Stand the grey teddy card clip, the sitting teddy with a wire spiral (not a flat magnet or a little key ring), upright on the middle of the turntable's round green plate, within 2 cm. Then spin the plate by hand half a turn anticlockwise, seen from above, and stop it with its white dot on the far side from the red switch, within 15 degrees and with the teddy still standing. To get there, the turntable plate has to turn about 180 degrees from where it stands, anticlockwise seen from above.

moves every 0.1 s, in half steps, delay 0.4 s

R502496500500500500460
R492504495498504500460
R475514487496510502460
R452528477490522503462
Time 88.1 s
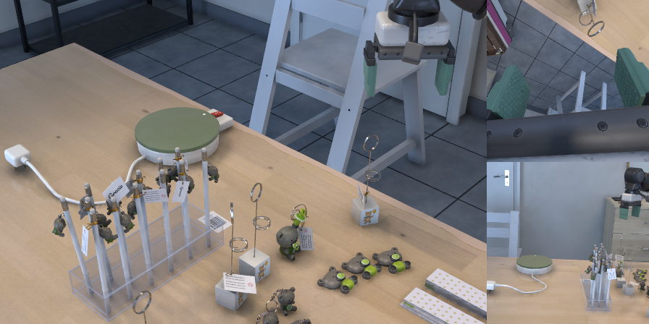C533 R559628488500600500400500501094e582586484

R431542465481536504500
R416550455475548505500
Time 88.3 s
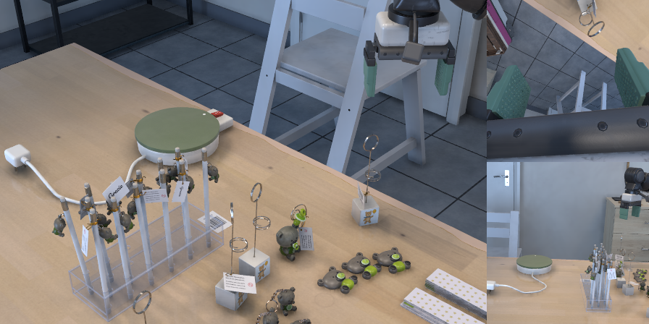C533 R559628488500600500400500501094e582586484

R407554450471556509500
R405556450470560513500
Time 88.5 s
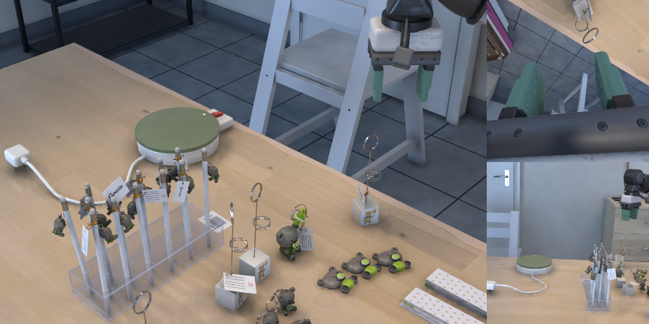C533 R555631486500600498400500506047e580588483

R407560452472560515500
R414564459476554518500
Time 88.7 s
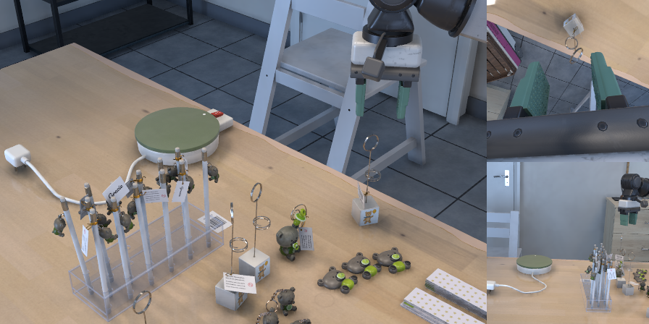C533 R547636481498599490402500521047e574592482

R423570466480546516500
R446566476489532513500
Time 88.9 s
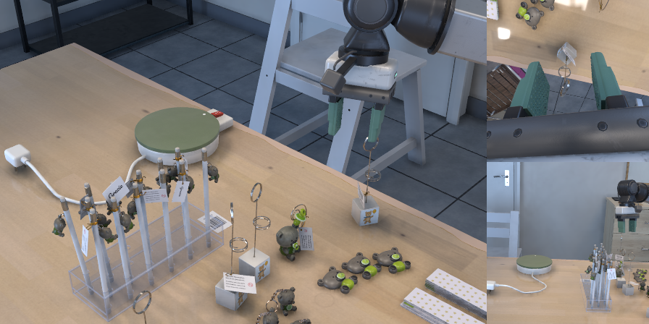C533 R537642476491598481409500541047e567597482

R473554489495516508500
R494534499
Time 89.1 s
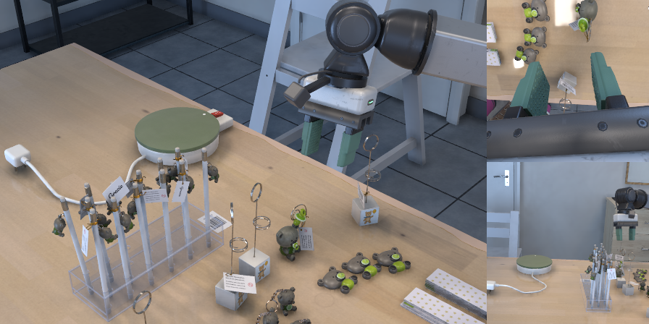C533 R527649471482595475420500559047e562604480

R502512502
hold
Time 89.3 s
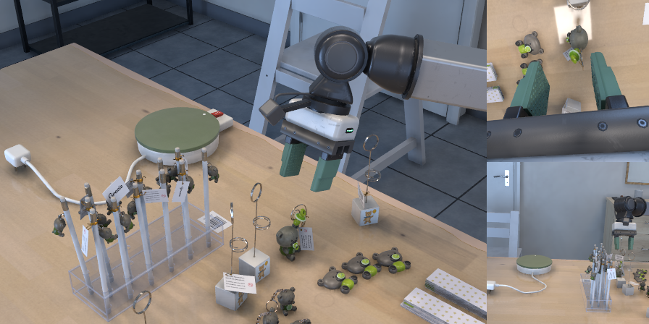C533 R519657467473592473430500571047e558613478

hold
hold
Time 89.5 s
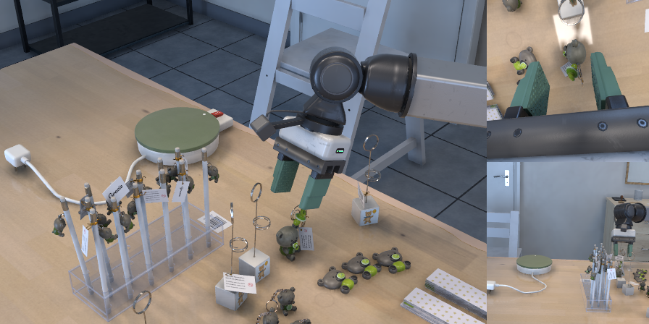C533 R517663466470591473433500574047e557619477

hold
hold
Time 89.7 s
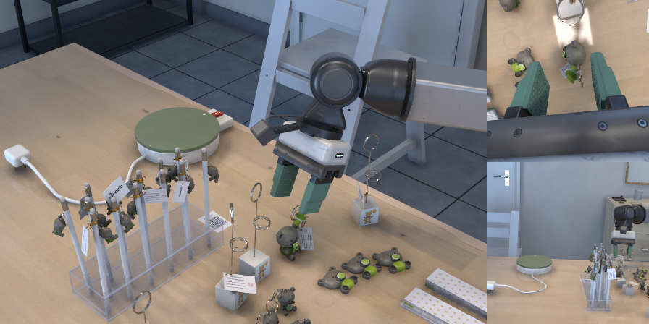C533 R517664467470591473433500574047e557621477

R504494502
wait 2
R502496502
hold
R502498504
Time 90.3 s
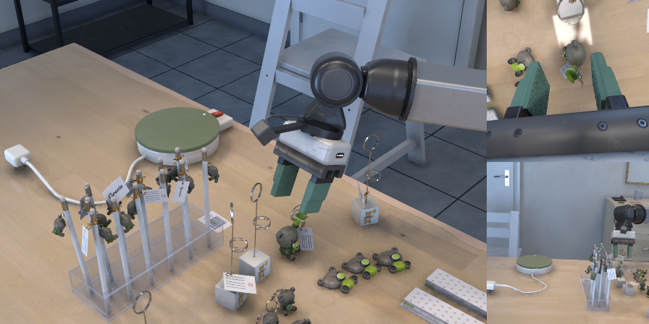C533 R517663467470591473433500574047e557621477

R511508511500496500500
R520522520500490500500
R520534518500490500500
R509540509500492500500
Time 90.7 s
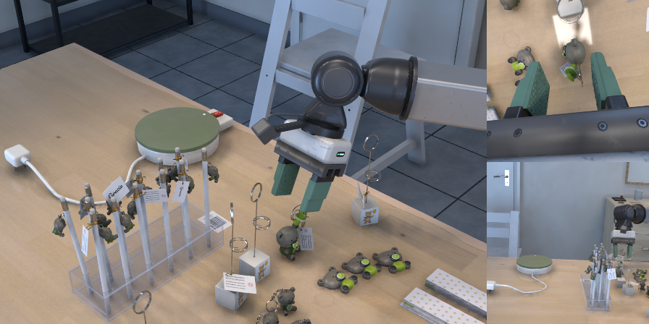C533 R517663467470591473433500574047e557620477

R500538500
R494530495
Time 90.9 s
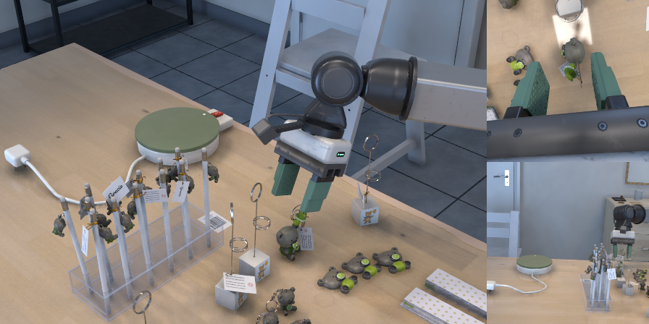C533 R518664468470591473432500573047e558621478

R496514496
R500500498
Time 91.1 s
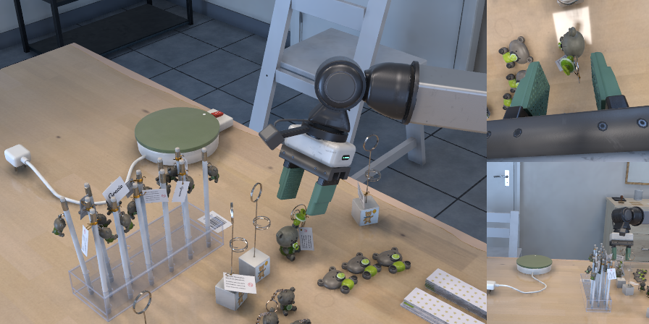C533 R520669470471591471428500570047e559627481

hold
R502496500500500500468
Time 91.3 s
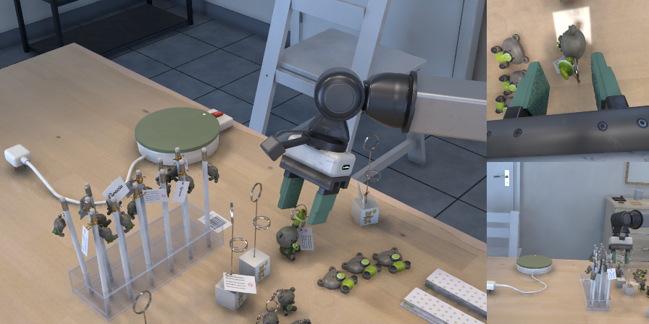C533 R520673470472591471428500569047e559629481

hold
hold
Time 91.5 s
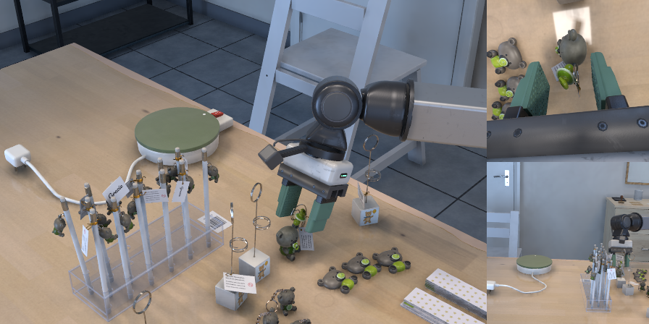C533 R519675469472591471428500569047e558631480

hold
hold
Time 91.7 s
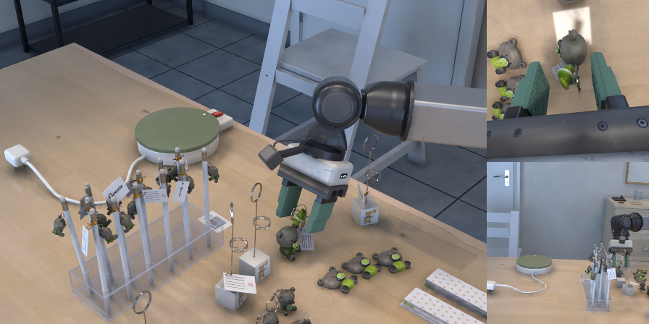C533 R519675469472591471428500569047e558631480

hold
hold
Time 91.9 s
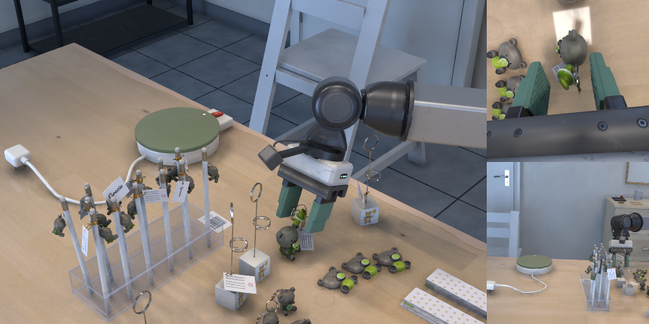C533 R519675469472591471428500569030e558631480

hold
R502474502
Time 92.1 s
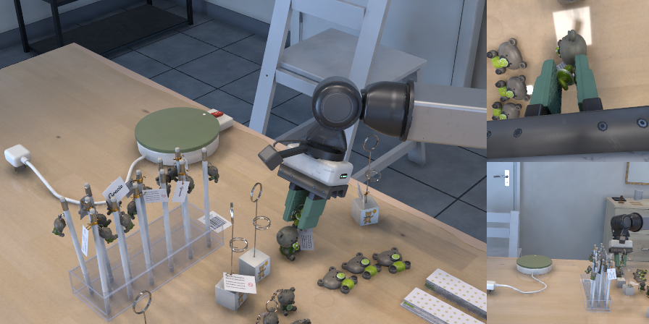C533 R519675469472591471428500569019e558631480

R502452504
R497430512
R487422525500498500500
R470430553500494500500
R453450582498492500500
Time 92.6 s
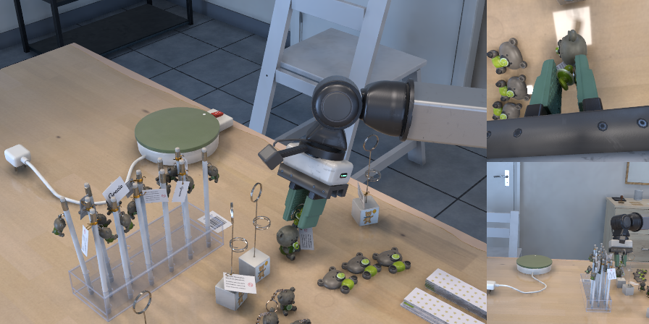C533 R519673469472591471428500569019e558630480

R443470601498492500500
R439486606500490500500
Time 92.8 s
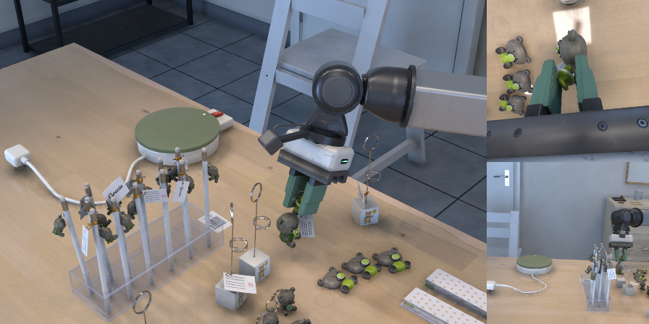C533 R519667470472592471428500569019e558624481

R438496608500490502500
R438498608500490502500
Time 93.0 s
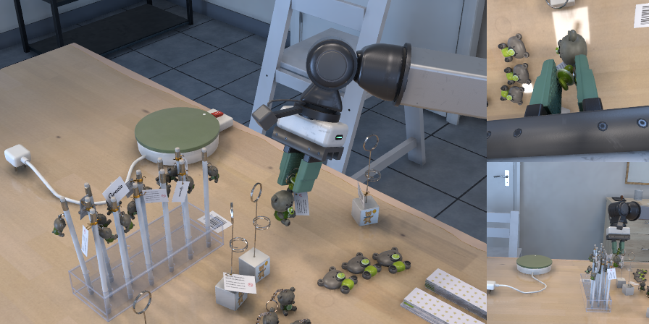C533 R516659475473592471426500568019e555617485

R441496606500488500500
R441496606502488500500
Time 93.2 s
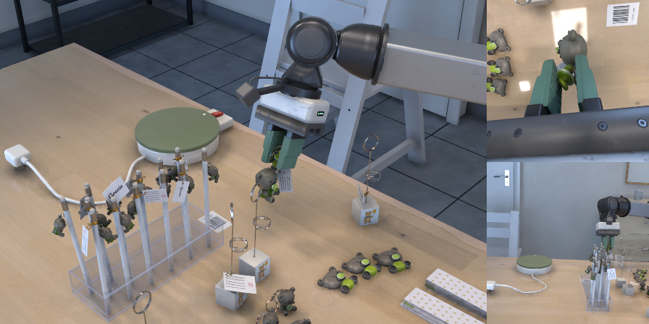C533 R510656485474591469424500565019e548614495

R440496608502488500500
R439496606500490500500
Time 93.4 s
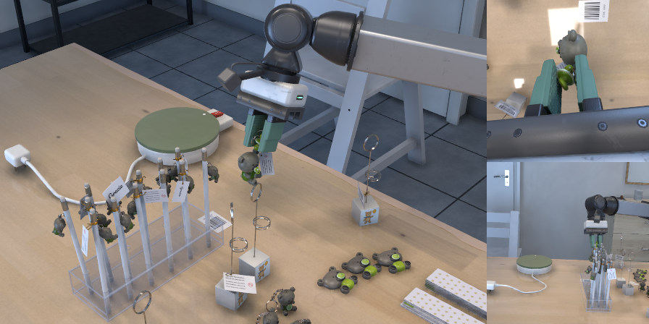C533 R503656496475591468422500562019e540614506

R438496608500490500500
R441496606500490500500
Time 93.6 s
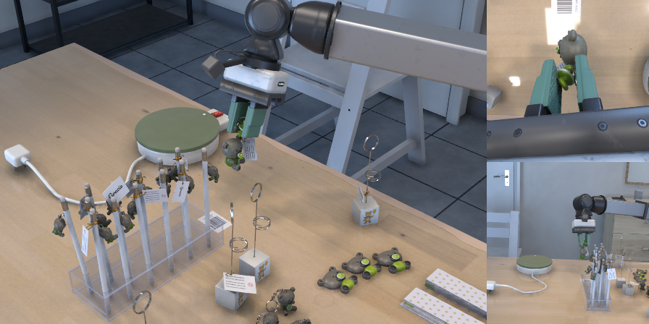C533 R497656507476591467419500559019e533614517

R443498605500492500500
R446502595500494500500
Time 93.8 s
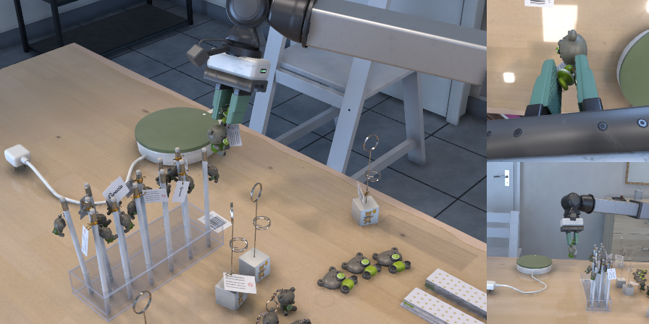C533 R490656519477591466417500555019e525613527

R458512572
R473516545
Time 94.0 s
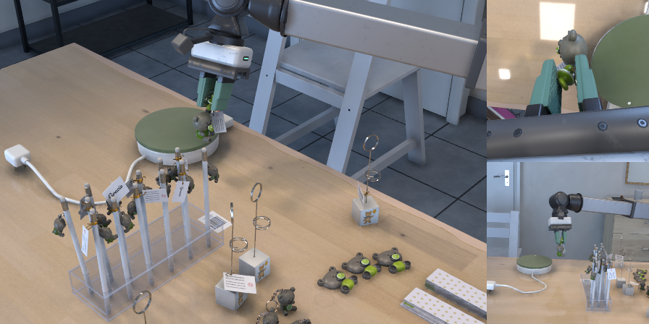C533 R483656530479591465415500552019e517613539

R490510523
hold
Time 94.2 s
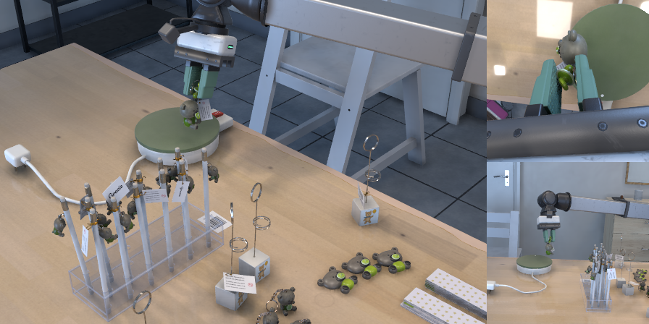C533 R477656541480591464413500549019e510613549

R502496500
hold
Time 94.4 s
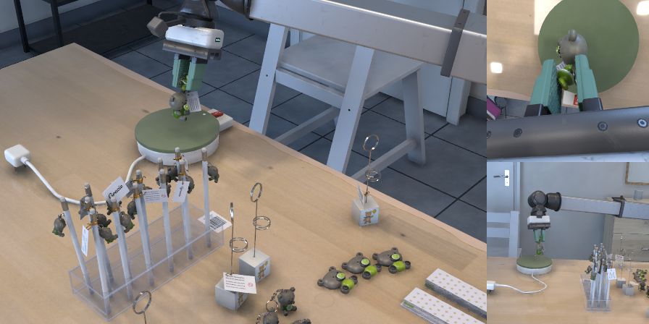C533 R472658549481591464412501548019e505614557

R502496500
hold
